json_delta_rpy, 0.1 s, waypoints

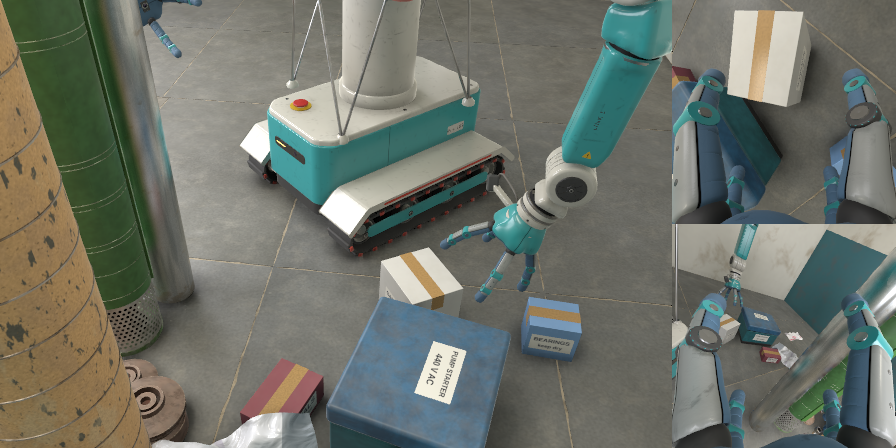R 422 -121 460, -3 100 -7, 97 1 -24, 126, tips 0 -73 123, 72 0 123, 0 72 123, -72 0 123. L 187 503 178, 25 -35 -90, -78 -62 2, 126, tips 0 73 123, 73 0 123, 0 -73 123, -73 0 123. Camera 824 950 840, -47 -63 -61, -80 60 0

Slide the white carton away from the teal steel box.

{"right": {"position": {"x": -0.3, "y": 0.6, "z": -0.8}, "rotation": {"roll": 0.0, "pitch": -0.1, "yaw": 0.0}}, "left": {"position": {"x": 14.6, "y": -11.5, "z": 5.3}, "rotation": {"roll": -1.2, "pitch": -0.6, "yaw": -13.2}, "thumb": {"thumb_x": 0.0, "thumb_y": -0.4, "thumb_z": -0.3}, "index": {"index_x": -0.3, "index_y": 0.0, "index_z": 0.1}, "middle": {"middle_x": 0.0, "middle_y": -0.2, "middle_z": 0.1}, "ring": {"ring_x": -0.5, "ring_y": 0.0, "ring_z": -0.2}}}
